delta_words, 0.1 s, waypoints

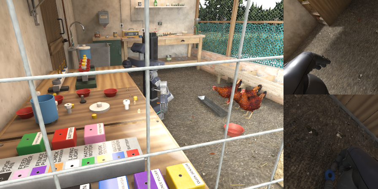R -558 1224 2170, 0 100 0, -95 0 -32, 10, tips 17 28 107, 18 64 108, 6 44 67, -10 40 60, -21 39 54. L 171 786 1560, 0 100 0, 9 0 100, 96, tips 15 12 123, 21 -106 124, 4 -106 125, -13 -107 122, -28 -104 102. Base. Camera 1221, -1 38 93, 100 2 0

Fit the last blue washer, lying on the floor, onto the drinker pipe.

R up 13 tipaway 0 close 10t500502498i500496498m500500497r500501499l500500500 L left 1 up 1 tipaway 0 B500500500
